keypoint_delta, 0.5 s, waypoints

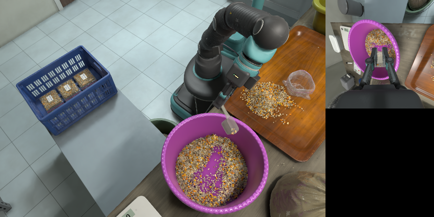R 109 632 417, -46 85 -25, 55 50 67, 11. Camera 1613, -8 84 54, 100 10 0

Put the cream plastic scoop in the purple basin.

R445537452533519505529505482
